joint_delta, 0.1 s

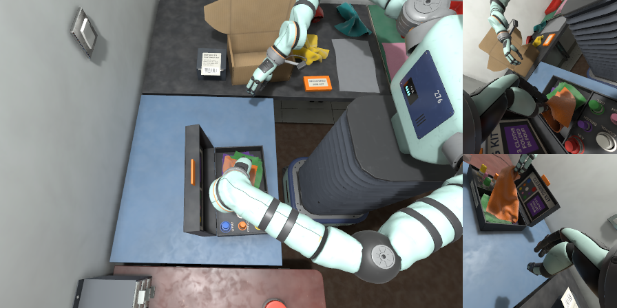R joints 73 72 -77 120 63 -47 60, 494 -156 161, 11 8 -99, 82 56 14, 22, tips 13 22 104, 18 57 105, 4 56 105. L joints 80 49 -67 65 150 -93 -50, 553 160 183, 0 0 -100, 25 97 0, 0, tips 12 -34 104, 19 -41 105, 4 -34 103. Torso joints 265. Base. Camera 601 379 870, -2 -39 -92, -100 1 2

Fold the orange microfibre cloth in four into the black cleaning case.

R500500500500500500500501t500500500i500501500 L500500500499502496499501t503478489i497517492m500504498 B500500500
